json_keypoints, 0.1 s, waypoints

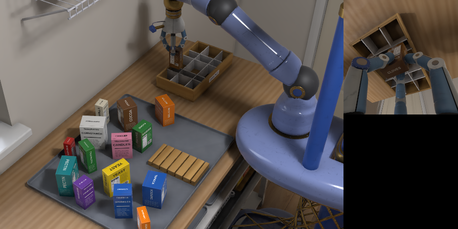R 612 -131 153, -3 2 -100, 50 -86 -3, 24, tips 0 -22 146, 15 8 145, -19 10 146. Base. Camera -265 1335 1273, 39 -65 -65, -85 -52 1
{"arm": {"points": [615.2, -133.7, 273.0, 601.0, -111.8, 153.8, 623.2, -149.9, 152.4], "thumb": [0.0, -22.0, 146.0], "index": [15.0, 8.0, 144.8], "middle": [-18.5, 10.2, 146.0]}, "base": [0.0, 0.0, 0.000]}

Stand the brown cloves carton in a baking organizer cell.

{"arm": {"points": [620.6, -140.6, 264.2, 611.8, -124.9, 144.6, 626.1, -150.9, 143.8], "thumb": [0.0, -14.7, 143.3], "index": [11.0, 5.1, 142.7], "middle": [-11.1, 2.4, 141.9]}, "base": [0.2, 0.0, 0.000]}
